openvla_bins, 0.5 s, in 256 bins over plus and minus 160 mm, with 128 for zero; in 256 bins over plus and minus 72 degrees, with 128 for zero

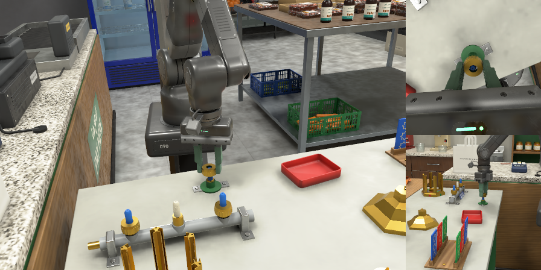R 15 76 845, 6 90 44, -98 -4 21, 33. Camera 495, -6 -90 -44

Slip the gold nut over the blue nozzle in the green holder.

129 140 134 128 128 128 111
